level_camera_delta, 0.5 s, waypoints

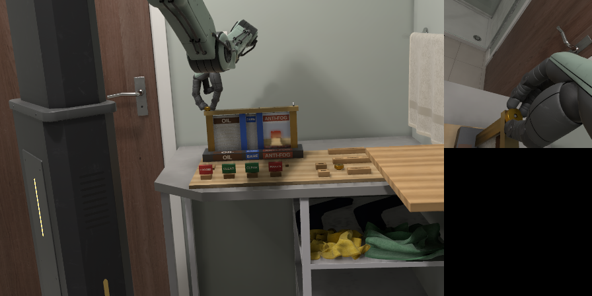R -63 247 1713, -5 100 2, -89 -6 46, 15, tips 20 39 148, 31 73 149, 8 73 149, -13 49 70. Base. Camera 444, -2 23 97, 100 7 0

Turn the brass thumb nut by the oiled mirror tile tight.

R499500501500514500486t504531488i497486494m499487494r500502497 B500500500
